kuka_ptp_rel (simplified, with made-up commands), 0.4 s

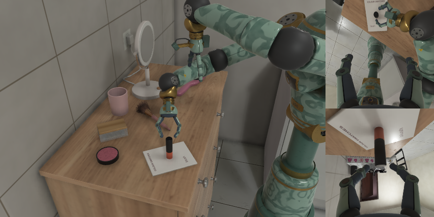R joints 57 29 -58 72 -89 60 41, 494 -36 90, 18 69 -69, -97 26 0, 32, tips 0 -22 97, 0 21 97. L joints 110 6 -91 70 -72 98 -25, 411 -46 297, 0 0 -100, 0 -100 0, 83, tips 0 50 96, 0 -49 97. Torso joints 617. Camera 649 629 641, -17 -82 -55, -97 22 -3

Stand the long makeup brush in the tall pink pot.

R: PTP_REL {A1 6.97, A2 5.26, A3 -1.23, A4 -0.96, A5 1.25, A6 12.62, A7 -7.23}
R: GRIP(36.5)
L: PTP_REL {A1 -0.02, A2 0.00, A3 -0.01, A4 -0.05, A5 -0.01, A6 0.00, A7 -0.05}
